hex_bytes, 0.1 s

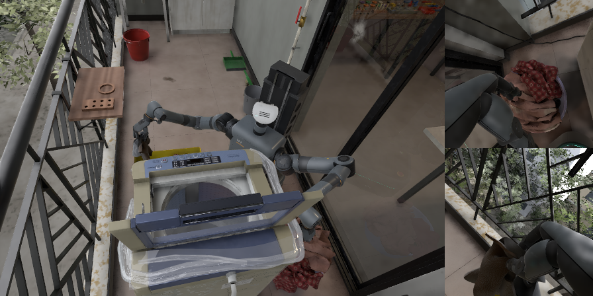R -398 1278 1081, -1 99 -17, -88 -9 -47, 1, tips 27 39 123, 25 63 127, 6 51 117, -13 46 114. L 463 1196 491, -21 81 54, -63 -54 56, 90, tips 17 8 123, 28 -97 126, 6 -101 125, -17 -101 121. Base. Camera 1770, 7 77 63, 100 -9 0

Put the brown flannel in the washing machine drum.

8F18617797CE8617ACFFF8008008008008008008008008008008008008008008008008008000EF800800800800800800800800800800800800800800800
